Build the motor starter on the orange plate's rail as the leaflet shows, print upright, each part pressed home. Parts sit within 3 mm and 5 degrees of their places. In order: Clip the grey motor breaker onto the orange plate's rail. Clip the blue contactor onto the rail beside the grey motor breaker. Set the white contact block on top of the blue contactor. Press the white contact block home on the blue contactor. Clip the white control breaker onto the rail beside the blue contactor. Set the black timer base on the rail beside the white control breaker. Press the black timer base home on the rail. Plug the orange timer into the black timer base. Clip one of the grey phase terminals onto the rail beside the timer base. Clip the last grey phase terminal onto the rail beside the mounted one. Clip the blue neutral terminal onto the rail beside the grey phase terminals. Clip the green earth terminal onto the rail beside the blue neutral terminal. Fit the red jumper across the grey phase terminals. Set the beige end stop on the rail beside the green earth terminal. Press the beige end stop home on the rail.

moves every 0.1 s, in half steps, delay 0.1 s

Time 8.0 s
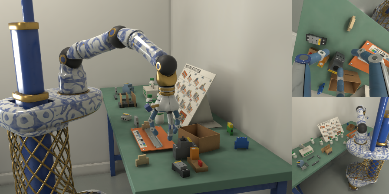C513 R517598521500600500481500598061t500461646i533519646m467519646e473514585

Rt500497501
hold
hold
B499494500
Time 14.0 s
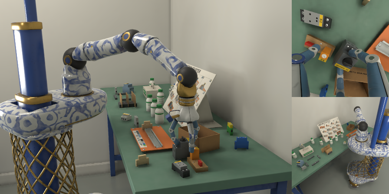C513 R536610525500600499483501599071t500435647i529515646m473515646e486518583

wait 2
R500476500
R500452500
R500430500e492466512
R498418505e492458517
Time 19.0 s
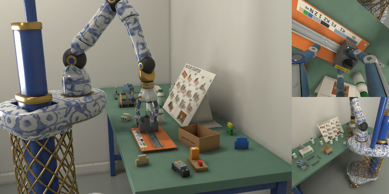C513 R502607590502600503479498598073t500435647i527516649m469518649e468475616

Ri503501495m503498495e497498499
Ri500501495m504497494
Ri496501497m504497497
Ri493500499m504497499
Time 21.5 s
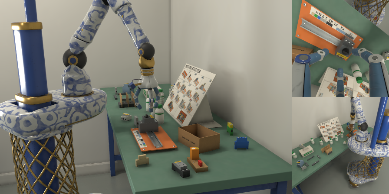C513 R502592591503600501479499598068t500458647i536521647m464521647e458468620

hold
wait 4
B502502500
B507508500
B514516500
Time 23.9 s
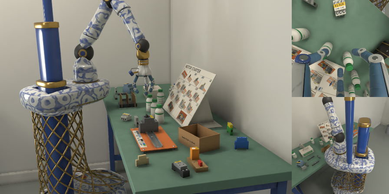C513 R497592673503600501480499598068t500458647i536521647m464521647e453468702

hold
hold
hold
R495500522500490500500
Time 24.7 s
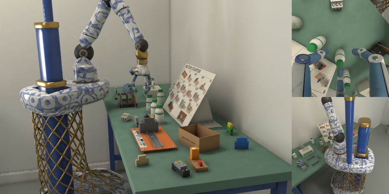C513 R495593684502600501464500593068t500458647i536521647m464521647e451466705

R474504616500450500500
R476504619500448500500
R477506621500448500500
R477506621500448500500
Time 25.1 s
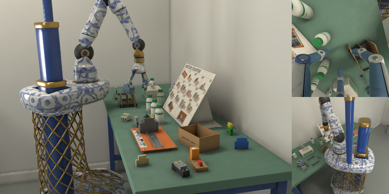C513 R491594705502600501436501577068t500458647i536521647m463521647e445464713

R475508622500448500500
R475508622501448502500
R476508619501448502500e494508549
R476508619500448500500
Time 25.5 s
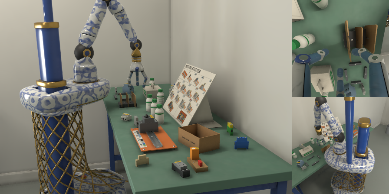C513 R485596734501600500410501543068t500458647i536521647m463521647e443464721

R477508621500448500500
R477508621501448502500
R477508621501448502500
R477508621503448501500
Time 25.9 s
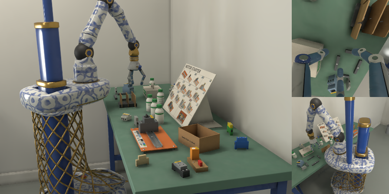C513 R481597757501600500401501510068t500458647i536521647m463521647e442467733

R477508621503450501500
R476508619502448499500
R477508621500448500500
R477508621501448502500e503540558
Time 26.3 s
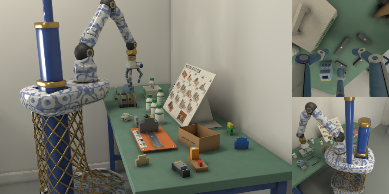C513 R475599786501600499406501467068t500458647i536521647m463521647e443473744

R478508618503450501500
R481508606503454501500
R484506589503462501500
R488504569502470499500
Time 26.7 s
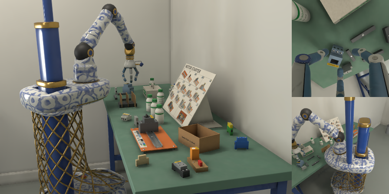C513 R471601810500600499423499436068t500458647i536521647m463521647e444482756

R491504551502478499500
R496502529502488499500
hold
R500498500
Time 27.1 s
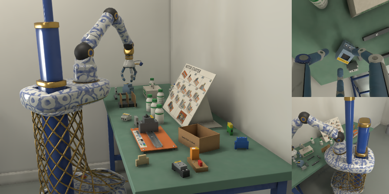C513 R469602819500600499432500426068t500458647i536521647m463521647e445488761

hold
hold
R499512498
R496524495
R496532497
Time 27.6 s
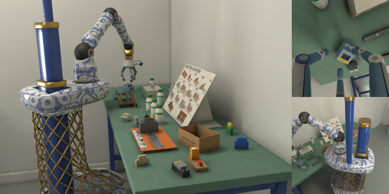C513 R469602819500600500432500426068t500458647i536521647m463521647e445488762

R498532496
R499524498
R499516498
R500508500
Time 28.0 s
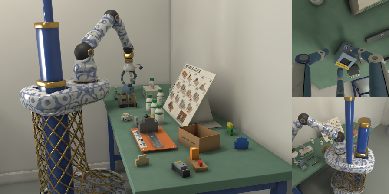C513 R469608819500600500432500426068t500458647i536521647m463521647e446491764

hold
hold
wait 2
Rt500499500i492495500m509495500
hold
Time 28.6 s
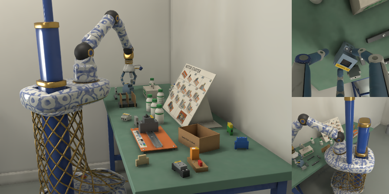C513 R469610819500600500432500426068t500458647i536521647m464521647e446491764

hold
hold
Ri498499500m504498499
Ri497499499m506498499
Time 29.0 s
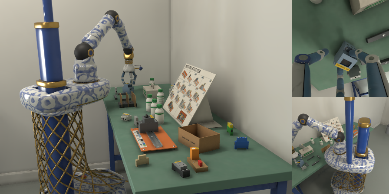C513 R468610819500600500432500426058t500457647i529517647m470517647e446491764

Ri495498499m507497498
Ri494498498m508497498
Ri493498498m508498498
Ri491498498m508499498
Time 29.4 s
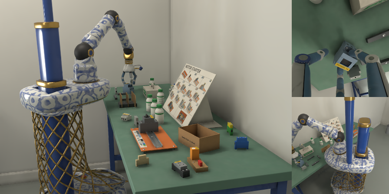C513 R469610819500600500432500426056t500457647i529516647m472515647e446491764

Ri490498497
hold
R500496500
R500476500
R501456493
R505448464500508500500
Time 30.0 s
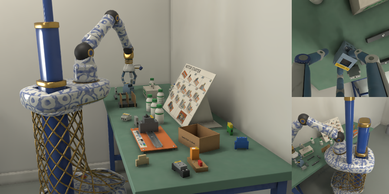C513 R469608819500600500432500426056t500457647i528516646m472515647e446490763

R510452431500518500500e487444453
R515456405500524500500e486440441
R518460388500528500500e488440431
R519462381498530501500e488444426
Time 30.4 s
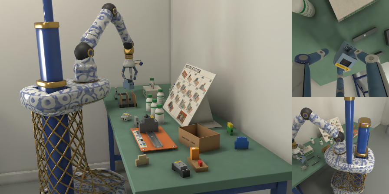C513 R470598806501600501425501434056t500457647i528516646m472516647e443479753

R520462378498530501500e484450428
R521462380498530501500
R519462381499532503500
R519464379498532501500
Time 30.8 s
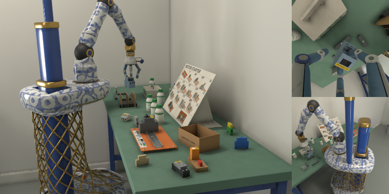C513 R475591781501600501412502452056t500457647i528516646m472516647e439468737

R520468378498530501500
R520476378496530502500
R521486375496532502500
R521492375498532501500
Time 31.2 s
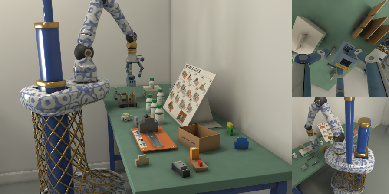C513 R478584755501600502404501473056t500457647i528516646m472516647e434461723

R520494376498532501500
R521496374498532501500
R521496374498532501500
R521496375498532501500
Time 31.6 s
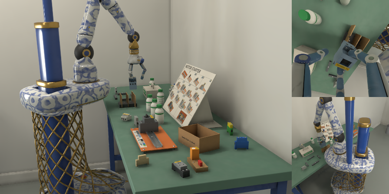C513 R483583729501600502400501497056t500457647i528516646m472516647e431459713

R521496375498532501500
R521496375498532501500
R522496373498532501500
R522494373498532501500
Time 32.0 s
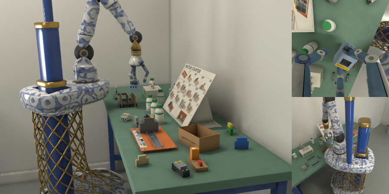C513 R487583703501600502402500520056t500457647i528516646m472516647e433459706

R521494375498532501500
R520496376498530501500
R521496375498530501500
R523496374498532501500e521520437
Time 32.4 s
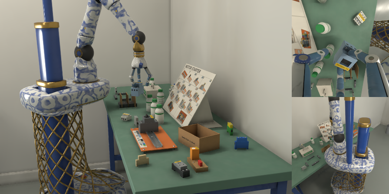C513 R491582676500600501409499542056t500457647i528516646m472516647e437461693

R521496375498532501500e516524431
R521496375499532498500e509528421
R521496375499532498500e508534421
R521496375497532499500e514538430
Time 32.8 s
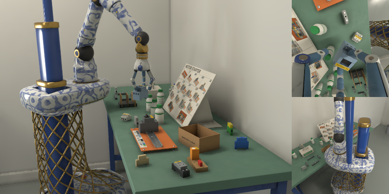C513 R495582649500600502422499562056t500457647i528516646m472516647e441466678

R520496378498532501500
R520494378498532501500
R522496377499532498500
R521498375499532498500
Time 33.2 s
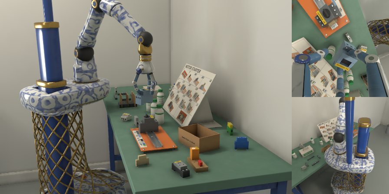C513 R499581622499600501439499579056t500457647i528516646m472516647e445475663

R521498375498532501500
R522498377498530501500
R521500380497530499500
R517504390497528499500
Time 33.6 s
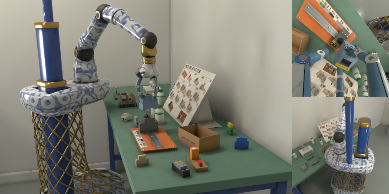C513 R503581599499600502456498590056t500457647i528516646m472516647e451491650

R517510408498524501500
R514520436498516501500
R509526458497510499500
R506516480499506498500
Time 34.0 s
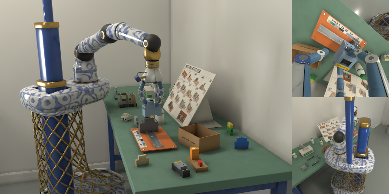C513 R506582577499600502474498597056t500457647i528516646m472516647e457514639

hold
hold
hold
hold
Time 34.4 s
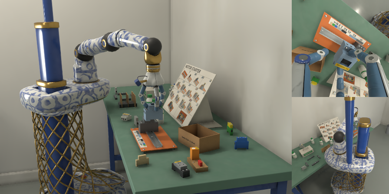C513 R507586574500600501478499597056t500457647i528516646m472516647e458522638

R498508501
R495518504
R493532508
R493540508499502498500
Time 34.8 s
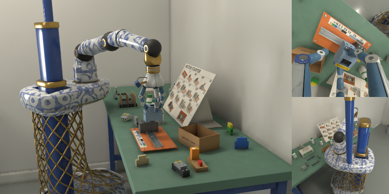C513 R507588574500600501477499597056t500457647i528516646m472516647e458521638

R493544508
R492538506
R494526505
R495514504
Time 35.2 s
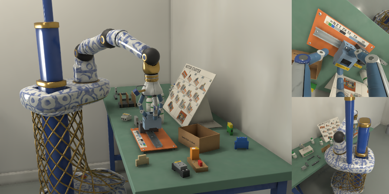C513 R505597575501600501478499598056t500457647i528516646m472516647e456518638

R496506502
hold
hold
hold
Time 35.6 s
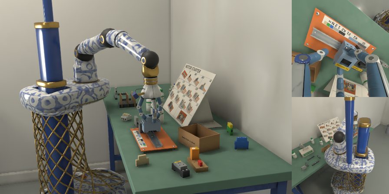C513 R504599576501600501478499598056t500457647i528516646m472516647e456517638

R499504507500502500500
R496510515
R495514518
R496514515503500501500
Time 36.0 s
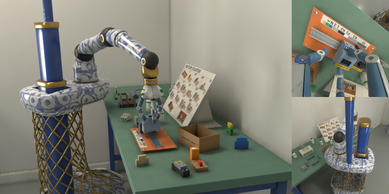C513 R504601577501600501479500598056t500457647i528516646m472516647e456515638

R496512511
R498510505
R499506503
R500504500
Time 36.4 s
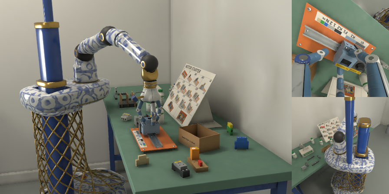C513 R503604579500600502479498598056t500457647i528516646m472516647e456515639

R500504500
R500504500
R500508500
R500512500499500503500
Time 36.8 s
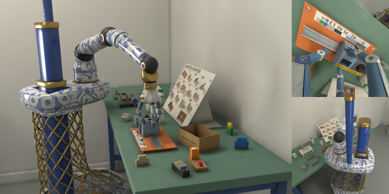C513 R503605579500600502479498598056t500457647i528516646m472516647e456516638

R500518500
R499522503i500501501m501501500
R499522503i500502502
R498524501m502502501
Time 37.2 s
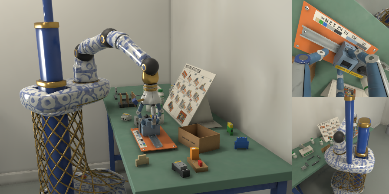C513 R504607579499600501479499598055t500457647i528515646m472515646e457517638

Ri499504503m502503502
Ri499505504m503503503
R501516502m504503503
R501510502
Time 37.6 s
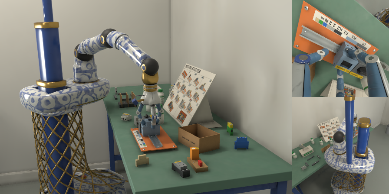C513 R503607579500600501479498598056t500457647i528516646m471516646e457518638

R499504503
R499498503
Ri499499496m502499497
R499500503i500499495m501499495
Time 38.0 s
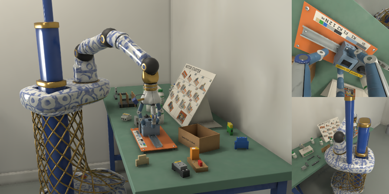C513 R504606579499600501479498598058t500457647i529518649m471517649e457517638

Ri503499495m499500495
Ri499498495m502500495
Ri497498498m504500497
R500500500i497499501m506499500
